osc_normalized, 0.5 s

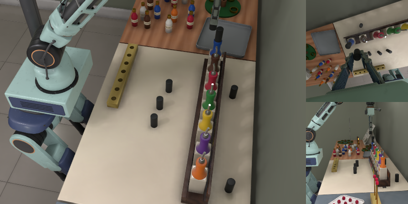R 537 268 1113, 0 1 -100, 0 -100 -1, 25. Base. Camera 541 -785 1903, -13 62 -77, 98 21 0

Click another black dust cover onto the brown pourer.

[0.158, -0.283, -0.116, -0.009, -0.003, 0.015, 0.99, 0.000, 0.000, 0.000]
